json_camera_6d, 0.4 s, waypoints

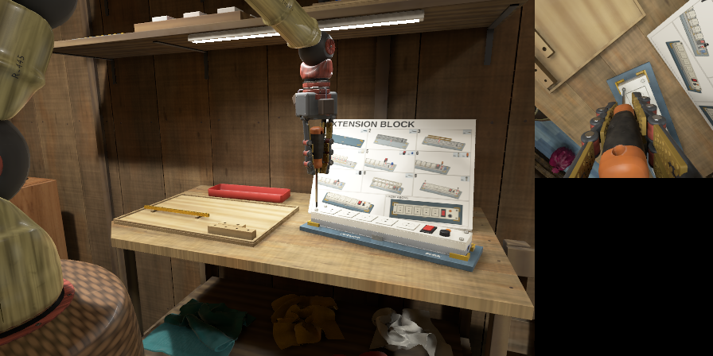R 122 -28 893, 3 98 21, 86 -13 49, 27. Base. Camera 1130, -2 -98 -21
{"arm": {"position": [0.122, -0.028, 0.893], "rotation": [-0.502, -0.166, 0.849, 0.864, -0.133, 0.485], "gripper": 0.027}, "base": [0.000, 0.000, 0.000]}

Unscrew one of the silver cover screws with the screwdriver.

{"arm": {"position": [0.121, -0.022, 0.894], "rotation": [-0.506, -0.166, 0.847, 0.862, -0.135, 0.488], "gripper": 0.000}, "base": [0.000, 0.000, 0.000]}
